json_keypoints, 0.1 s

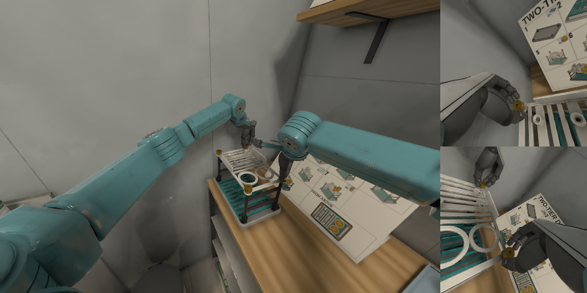R 621 87 188, 0 0 -100, 100 1 0, 28, tips 15 24 125, 25 67 126, 6 68 125. L 747 280 188, 0 0 -100, -100 5 0, 27, tips 15 -26 125, 24 -67 125, 6 -68 125. Base. Head 34 29. Camera 186 51 509, 73 48 -49, 55 -83 0
{"right": {"points": [620.8, 86.8, 308.1, 596.5, 86.6, 188.1, 644.6, 87.3, 188.0], "thumb": [14.5, 24.4, 124.5], "index": [24.5, 67.3, 126.0], "middle": [5.9, 67.7, 125.4]}, "left": {"points": [746.8, 280.1, 308.4, 723.6, 281.3, 188.4, 770.3, 278.7, 188.4], "thumb": [15.2, -25.8, 124.5], "index": [24.0, -67.2, 125.1], "middle": [6.1, -68.1, 125.4]}, "base": [0.0, 0.0, 0.000], "head": [0.588, 0.511]}

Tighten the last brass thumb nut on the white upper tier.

{"right": {"points": [621.2, 86.3, 308.2, 595.6, 77.3, 188.3, 644.8, 97.0, 188.0], "thumb": [14.5, 22.7, 124.5], "index": [24.0, 70.6, 126.0], "middle": [5.9, 70.5, 125.5]}, "left": {"points": [747.3, 279.8, 308.2, 722.6, 271.7, 188.2, 772.1, 287.9, 188.2], "thumb": [15.3, -22.9, 124.5], "index": [24.0, -69.6, 125.0], "middle": [6.1, -70.5, 125.4]}, "base": [0.1, 0.1, 0.000]}
